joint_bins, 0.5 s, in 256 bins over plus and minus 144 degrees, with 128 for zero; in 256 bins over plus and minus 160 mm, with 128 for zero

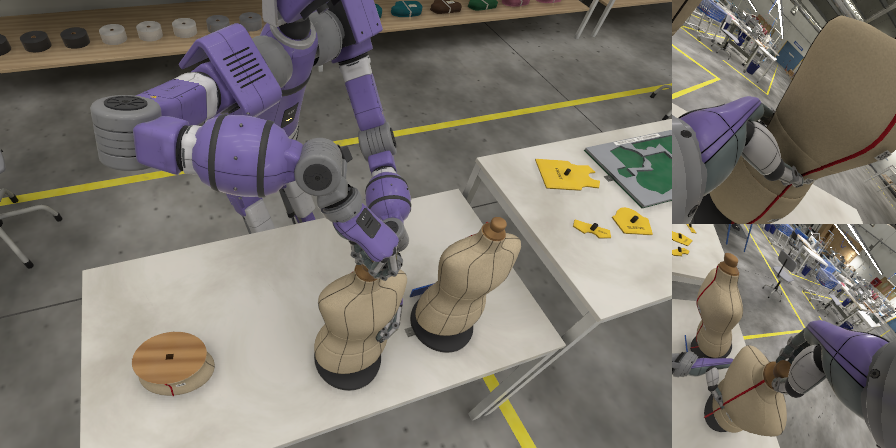R joints -23 116 50 108 91 -55 30, 516 -279 1147, 0 0 -100, 98 21 0, 22, tips 16 28 124, 24 64 125, 6 67 125, -10 41 58. L joints 55 -4 -53 58 91 -16 13, 520 -254 912, -15 -95 -26, -99 16 0, 87, tips 15 -1 125, 21 -104 124, 4 -102 126, -12 -104 122. Torso joints 476. Base. Camera 715 -674 1788, -36 51 -78, 76 65 7

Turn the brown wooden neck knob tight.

128 143 126 128 120 106 185 20 127 127 128 128 128 128 128 128 128 128 129 126 128 128 128 128 128 128 128 193 128 128 128 128 128 128 128 128 128 128 128 128 128 128 128 128
